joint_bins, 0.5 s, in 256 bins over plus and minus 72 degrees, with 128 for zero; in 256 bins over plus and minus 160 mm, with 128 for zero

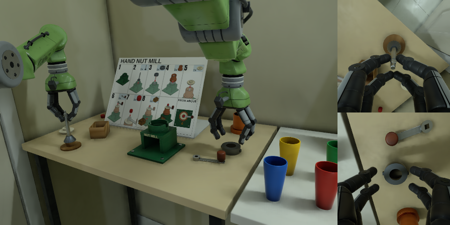R joints -6 35 27 20 150 98 78, 638 -135 857, 0 0 -100, 20 98 0, 58, tips 18 -37 147, 18 37 147, -18 37 147, -18 -37 147. L joints 25 10 35 59 49 -132 -37, 518 401 908, 0 0 -100, -50 86 0, 8, tips 18 11 147, 18 -13 146, -18 -6 147, -18 6 147. Torso joints 789. Base. Camera -73 -294 1160, 85 44 -30, 44 -90 -6

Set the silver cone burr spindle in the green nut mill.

128 128 128 128 128 128 128 118 128 128 128 128 128 128 128 128 128 128 128 128 126 125 139 127 136 116 137 0 128 124 126 128 133 125 128 134 125 128 122 125 128 128 128 128
